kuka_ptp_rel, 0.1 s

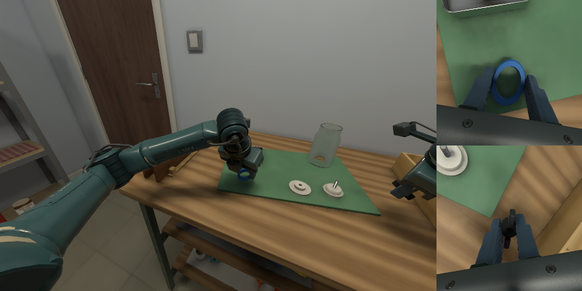R joints 93 55 -78 103 -105 88 -5, 535 -271 914, 42 -3 -91, 72 -60 35, 17. L joints 75 32 -64 106 -120 93 50, 523 98 870, 44 -12 -89, -26 -97 0, 41. Torso joints 243. Base. Camera 114 32 1196, 81 31 -50, 36 -93 0

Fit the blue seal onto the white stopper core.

R: PTP_REL {A1 0.04, A2 -0.02, A3 0.01, A4 0.08, A5 -0.01, A6 0.06, A7 0.08}
R: GRIP(8.5)
L: PTP_REL {A1 1.03, A2 -3.31, A3 -0.43, A4 -2.73, A5 -0.01, A6 -0.21, A7 -0.98}
L: GRIP(39.9)
